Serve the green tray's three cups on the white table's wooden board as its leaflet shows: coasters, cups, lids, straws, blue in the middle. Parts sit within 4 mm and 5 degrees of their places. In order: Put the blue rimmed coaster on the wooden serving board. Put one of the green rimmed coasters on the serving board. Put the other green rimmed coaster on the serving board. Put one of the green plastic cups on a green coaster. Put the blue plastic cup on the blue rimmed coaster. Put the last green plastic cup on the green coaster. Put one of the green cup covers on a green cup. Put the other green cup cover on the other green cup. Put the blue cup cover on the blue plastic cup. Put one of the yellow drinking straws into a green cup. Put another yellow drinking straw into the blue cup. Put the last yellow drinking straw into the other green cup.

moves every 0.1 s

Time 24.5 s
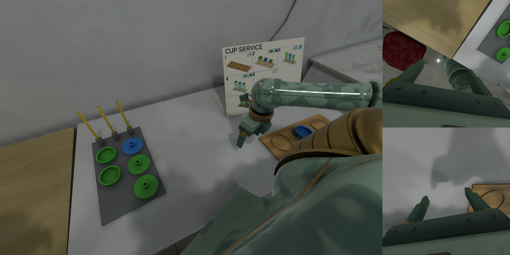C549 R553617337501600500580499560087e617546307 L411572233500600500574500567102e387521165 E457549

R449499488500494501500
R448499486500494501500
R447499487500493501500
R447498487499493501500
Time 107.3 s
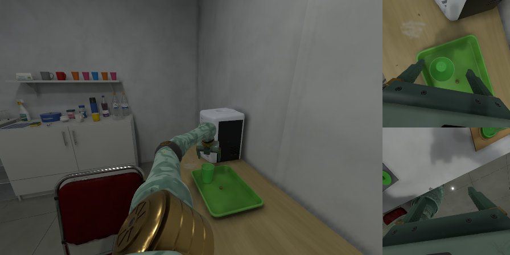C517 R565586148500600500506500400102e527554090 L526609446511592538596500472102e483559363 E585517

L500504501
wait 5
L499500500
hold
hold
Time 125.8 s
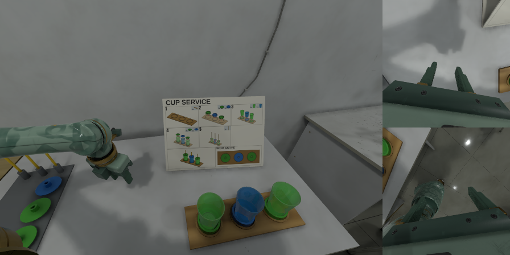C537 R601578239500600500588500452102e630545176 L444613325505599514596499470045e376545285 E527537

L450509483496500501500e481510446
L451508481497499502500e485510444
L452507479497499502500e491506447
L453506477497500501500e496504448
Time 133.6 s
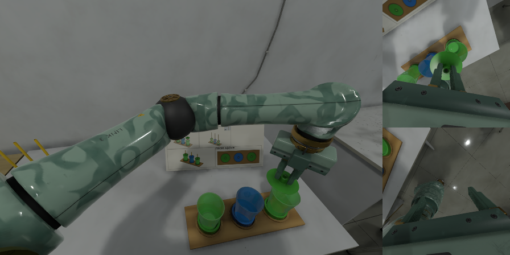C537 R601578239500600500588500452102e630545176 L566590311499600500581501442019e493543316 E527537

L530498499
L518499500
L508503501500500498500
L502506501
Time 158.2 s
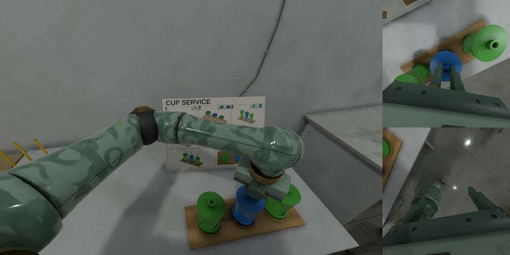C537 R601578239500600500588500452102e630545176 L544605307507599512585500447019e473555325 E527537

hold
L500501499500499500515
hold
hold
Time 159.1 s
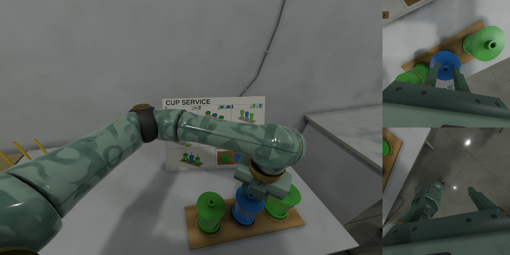C537 R601578239500600500588500452102e630545176 L544602307507599512585500448034e473553325 E527537

L496478500
L484480505
L470484511e472492509
L459490516499501501500
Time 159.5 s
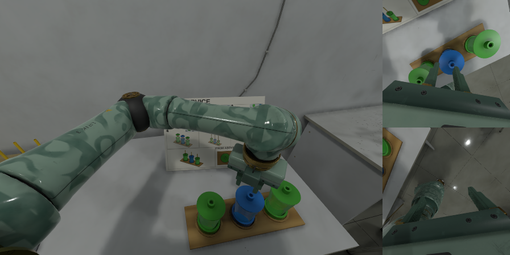C537 R601578239500600500588500452102e630545176 L537594309507599512585500448034e467547328 E527537

L452495518
L450496518499500501500
L450497518498500501500e446502502
L450498518e447504497
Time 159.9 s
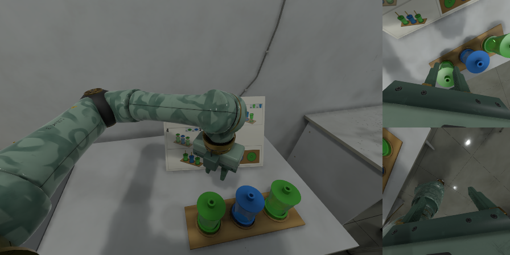C537 R601578239500600500588500452102e630545176 L519592316507599511585500447034e444547330 E527537

L449498518499500502500e447502493
L449497517499500502500
L449497517
L449497517499500501500
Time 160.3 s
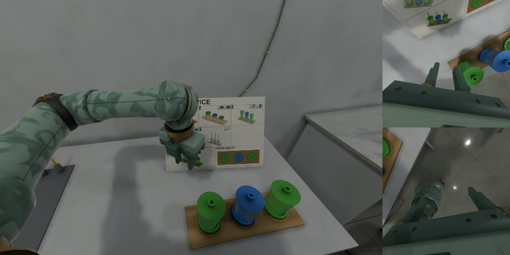C537 R601578239500600500588500452102e630545176 L494591325506599509585500447034e420547325 E527537

L449497516498500502500
L449496515
L448495514499501501500
L448494513499501501500
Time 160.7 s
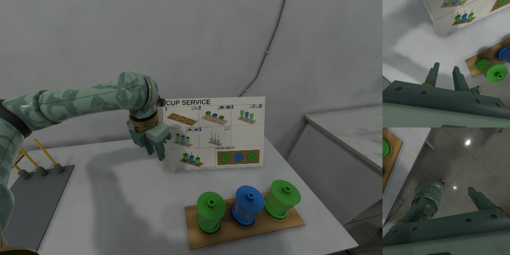C537 R601578239500600500588500452102e630545176 L471589331504600507584500447034e399545314 E527537

L448494513499500501500
L448493512499500501500
L448493510499500501500
L448493509499500501500
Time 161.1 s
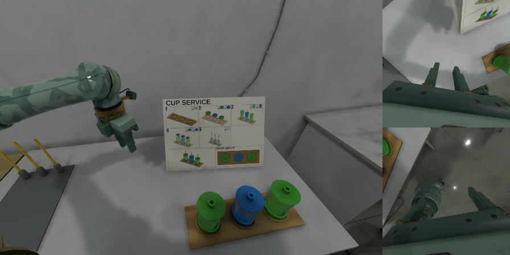C537 R601578239500600500588500452102e630545176 L451586336504600505584500446034e384542299 E527537

L448492509499500501500
L448492507499500502500
L448493507499500502500
L448494507499500501500
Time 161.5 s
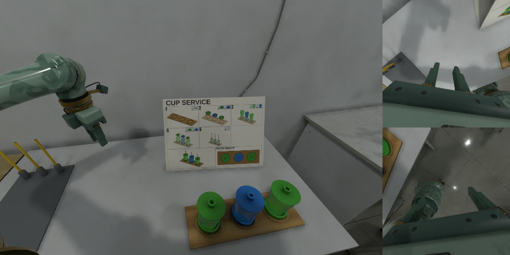C537 R601578239500600500588500452102e630545176 L425583340502600503584500446034e376538285 E527537

L448495506499500501500e491497478
L448496506e493499481
L448497506e494500483
L448497506499500501500
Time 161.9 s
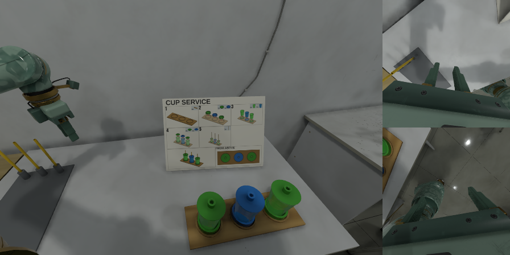C537 R601578239500600500588500452102e630545176 L402581342502600502584500446034e372537276 E527537

L448498506
L448500507500500502500
L448502507500500502500
L453503507e501505505
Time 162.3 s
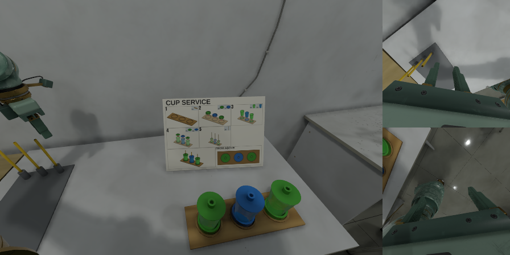C537 R601578239500600500588500452102e630545176 L378580345501600500584500446034e372536274 E527537

L459503506
L471502505
L483502503
L493504502
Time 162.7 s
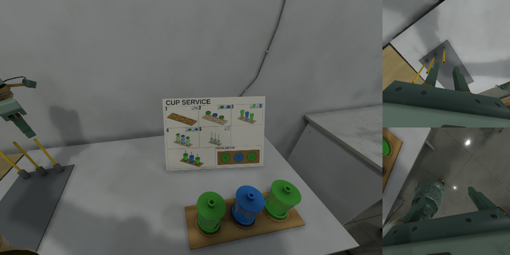C537 R601578239500600500588500452102e630545176 L365581346500600500584500446034e373538276 E527537

L499506501
L501504500
L500502500
hold
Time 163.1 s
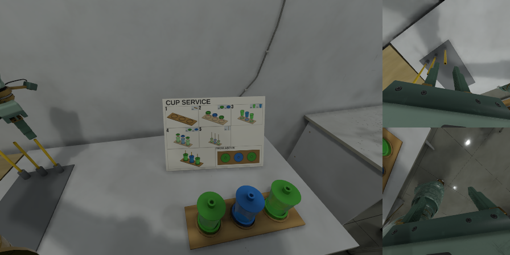C537 R601578239500600500588500452102e630545176 L364583347500600500584500446034e372538276 E527537

hold
L500501500
L499507500
L497515501
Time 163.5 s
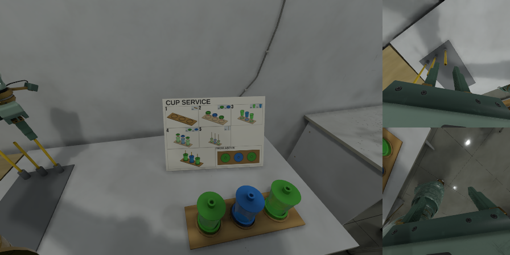C537 R601578239500600500588500452102e630545176 L364584347500600500584500446034e372538276 E527537

L497521501
L499522501
L500519500
L500515499500500500473
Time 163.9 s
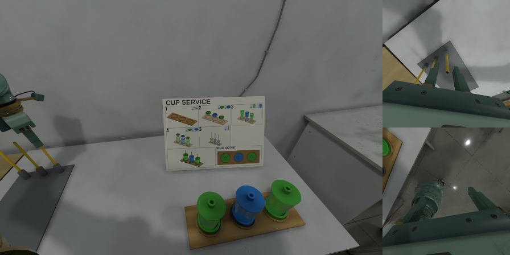C537 R601578239500600500588500452102e630545176 L363594347500600500584500445034e373539276 E527537

L500509499
L500503500
hold
hold
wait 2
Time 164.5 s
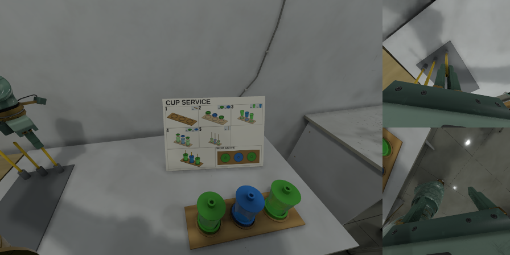C537 R601578239500600500588500452102e630545176 L363597347499600499584500445007e373539276 E527537

L500495500
L500488500
L500482499e500501499
L500478499e500501500
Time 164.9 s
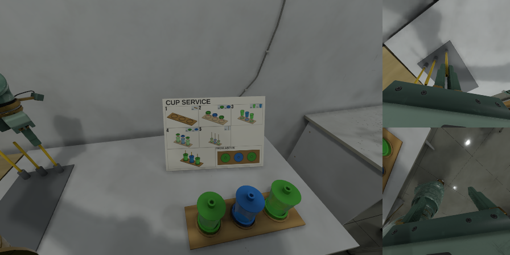C537 R601578239500600500588500452102e630545176 L363592347500600500584500446007e372538276 E527537

L500474500e500499502
L503473499
L517479496
L533484494
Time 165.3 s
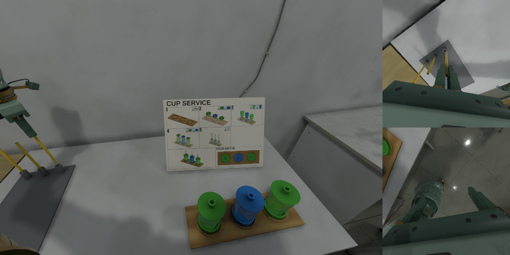C537 R601579239500600500588500452102e630545176 L367583347500600500584500446007e373539276 E527537

L544489492
L550494491499499500500
L552497490499498499500e501500502
L554497490499498499500
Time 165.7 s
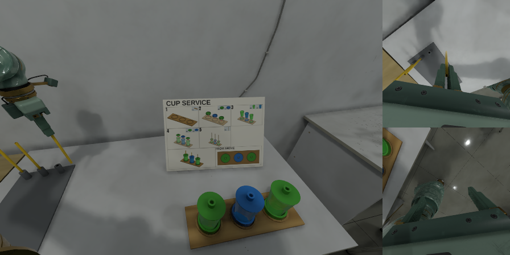C537 R601579239500600500588500452102e630545176 L388579344499600500585501447007e372537275 E527537

L553497491499498499500
L553496490500498499500
L553496489500498499500
L553496490499498500500
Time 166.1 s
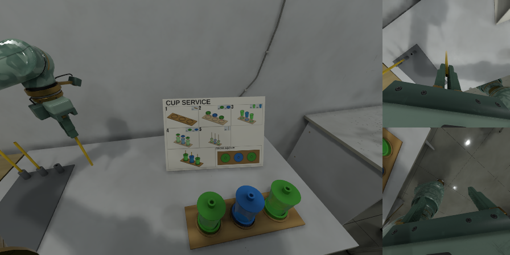C537 R601578239500600500588500452102e630545176 L411577339499600501586501450007e374536280 E527537

L554495491
L554494490499498499500
L553494490
L553494490499499499500
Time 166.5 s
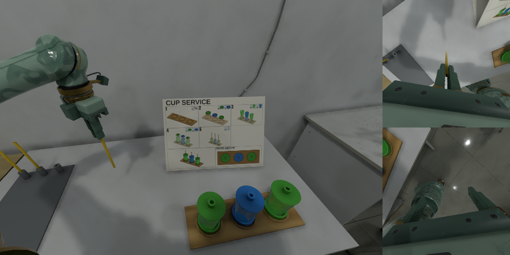C537 R601578239500600500588500452102e630545176 L435574336499600500588501452007e380539293 E527537

L553493491499498500500
L552492491500498500500e534504539
L553492490500498500500e534495535
L552492490e535487531
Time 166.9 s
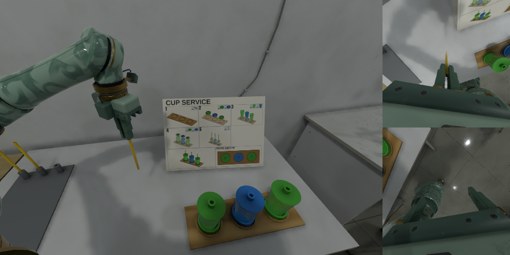C537 R601578239500600500588500452102e630545176 L456572332499600500589501454007e395541311 E527537

L552492490500498499500e539482528
L552492490500498499500e540483525
L552493491500498499500e544487523
L552493491500498499500e546489520
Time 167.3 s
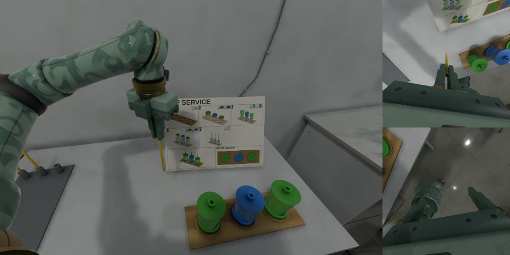C537 R601578239500600500588500452102e630545176 L482568328499600500590501457007e414534323 E527537

L552493490500498499500e550490517
L552494490500498499500e549492513
L553494490500498499500e551492509
L553494490500498499500e552492505
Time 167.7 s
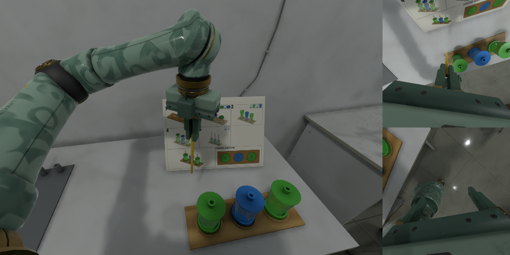C537 R601578239500600500588500452102e630545176 L505565324499600500591501459007e437529329 E527537

L553495490499498499500e552492501
L552496491500498499500e551496498
L553496491500498499500
L553496490500498499500
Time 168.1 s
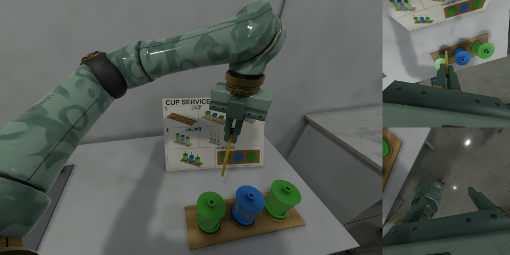C537 R601578239500600500588500452102e630545176 L529563320498600499593501462007e460525327 E527537

L552497489500498498500
L552497489500498498500e550499482
L553497490e551500477
L552498490500498499500e551501472
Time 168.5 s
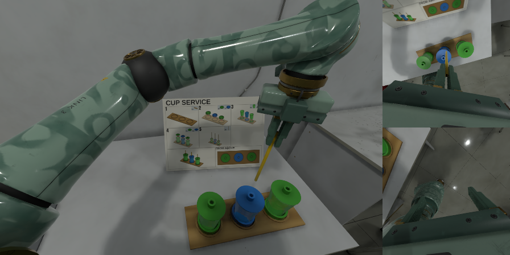C537 R601578239500600500588500452102e630545176 L552562315498600499593501464007e483524319 E527537

L548498490
L543497491
L531498494
L519500496
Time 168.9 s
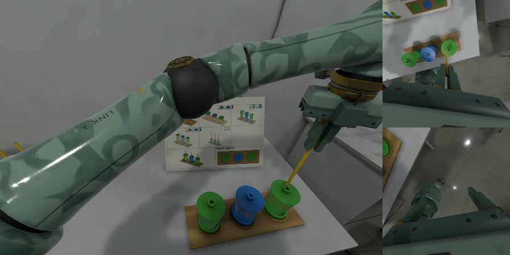C537 R601579239500600500588500452102e630545176 L570561311498600499594502466007e502523305 E527537

L508503500
L502505501
L500504501
L500502501500500499500
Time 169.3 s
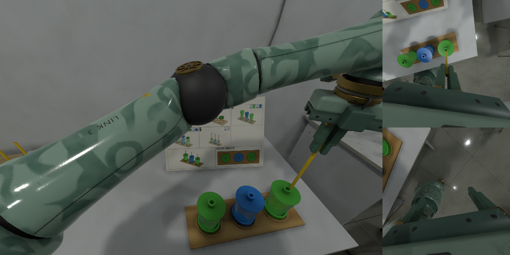C537 R601579239500600500588500452102e630545176 L573563311499600499594501466007e504525303 E527537

hold
L499500500
hold
hold
